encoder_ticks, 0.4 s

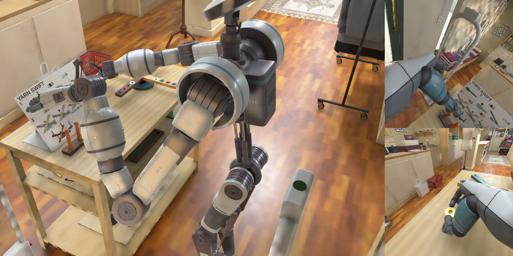R joints 72 26 -77 55 18 -64 132, 970 -285 35, 54 12 -83, 28 -96 4, 16, tips 25 32 134, 26 82 135, 9 54 82. L joints 27 31 6 136 18 -97 95, 620 342 383, 70 -44 -57, -48 -87 10, 119, tips 21 14 152, 30 -130 154, 6 -130 154. Torso joints 561. Base. Camera -439 1159 1182, 38 -70 -61, -88 -48 1
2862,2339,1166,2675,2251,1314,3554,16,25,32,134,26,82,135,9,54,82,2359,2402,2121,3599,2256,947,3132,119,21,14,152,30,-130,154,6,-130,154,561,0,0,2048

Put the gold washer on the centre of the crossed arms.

2850,2500,1178,2916,2267,1248,3571,0,26,49,127,29,65,128,9,56,79,2361,2403,2122,3599,2257,946,3132,119,21,13,152,30,-130,154,6,-130,154,561,0,0,2048
